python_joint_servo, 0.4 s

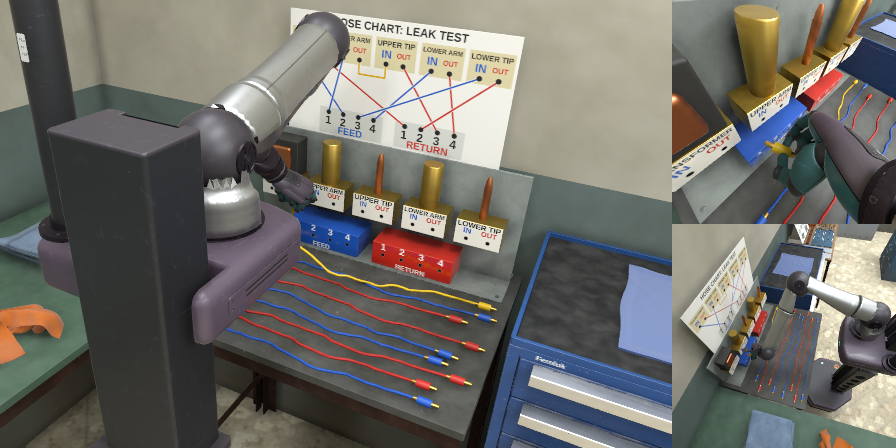R joints -1 74 36 87 72 -56 -5, 622 182 138, 35 30 -89, 42 -90 -14, 3, tips 18 34 106, 18 58 108, 6 45 62, -11 42 56, -22 42 51. Torso joints 907. Base. Camera -553 -469 802, 80 36 -47, 44 -90 5
arm.servo_j([-0.024, 1.292, 0.626, 1.517, 1.253, -0.969, -0.088])
arm.gripper.move(0.003)
arm.move_thumb(0.018, 0.034, 0.106)
arm.move_index(0.018, 0.058, 0.108)
arm.move_middle(0.006, 0.045, 0.062)
arm.move_ring(-0.011, 0.042, 0.056)
arm.move_little(-0.022, 0.042, 0.051)
torso.move(0.907)
base.move(0.000, 0.000, 0.000)

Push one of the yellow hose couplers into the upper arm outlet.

arm.servo_j([0.027, 1.327, 0.647, 1.418, 1.450, -1.083, -0.036])
arm.gripper.move(0.000)
arm.move_thumb(0.021, 0.052, 0.095)
arm.move_index(0.022, 0.041, 0.096)
arm.move_middle(0.006, 0.044, 0.063)
arm.move_ring(-0.010, 0.042, 0.056)
arm.move_little(-0.022, 0.041, 0.051)
